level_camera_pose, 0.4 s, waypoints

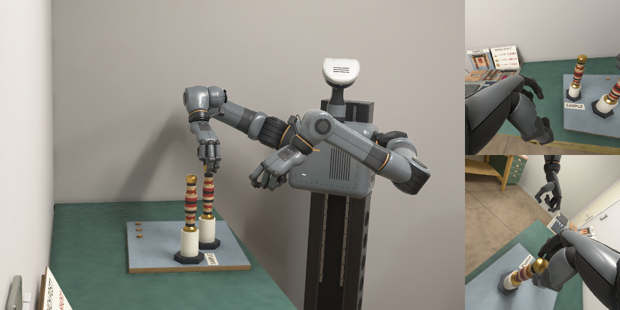R -55 379 1843, 0 100 1, 36 1 -93, 36, tips 17 21 123, 26 73 125, 6 73 125, -13 40 67. L 111 390 1640, -18 90 39, 77 -11 63, 25, tips 18 -18 108, 26 -74 109, 6 -44 75, -13 -40 66. Camera 648, 1 18 98, 100 -4 0
R486595711500600501536501407036t500500500i500500500m500500500r500500500 L528597660482590539577489563025t500500500i500500500m500500500r500500500

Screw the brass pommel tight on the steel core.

R486595710500600500595500468036
